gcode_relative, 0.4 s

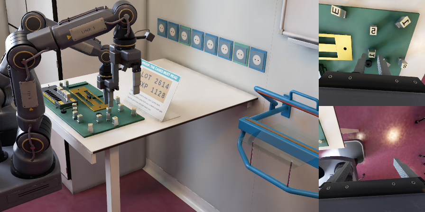R 294 -422 337, 0 0 -100, 0 -100 0, 110. L 479 18 69, 0 0 -100, -1 -100 0, 28. Base. Camera -364 -1476 818, 55 73 -41, 80 -60 1

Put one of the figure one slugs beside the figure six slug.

T2 G91 G1 X-0.2 Y0.4 Z-26.5
